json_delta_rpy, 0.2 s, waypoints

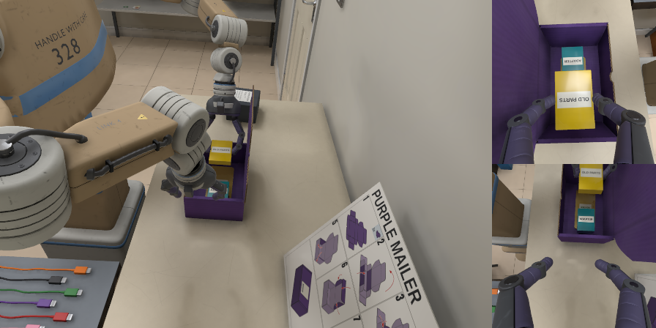R 365 -186 161, 0 42 -91, 100 1 0, 66, tips 0 -42 146, 0 41 146. L 398 39 111, 0 -42 -91, -100 -1 1, 54, tips 0 36 146, 0 -35 146. Base. Camera 460 -692 702, 1 75 -66, 100 4 6

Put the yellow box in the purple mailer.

{"right": {"position": {"x": -0.1, "y": 0.5, "z": 0.1}, "rotation": {"roll": -0.1, "pitch": 0.0, "yaw": 0.0}, "thumb": {"thumb_x": 0.0, "thumb_y": -0.9, "thumb_z": 0.0}, "index": {"index_x": 0.0, "index_y": 0.9, "index_z": 0.0}}, "left": {"position": {"x": 0.8, "y": 1.6, "z": -2.3}, "rotation": {"roll": 0.0, "pitch": -0.2, "yaw": 0.0}, "grip": 0.31, "thumb": {"thumb_x": 0.0, "thumb_y": -14.7, "thumb_z": -3.0}, "index": {"index_x": 0.0, "index_y": 20.6, "index_z": -4.8}}}
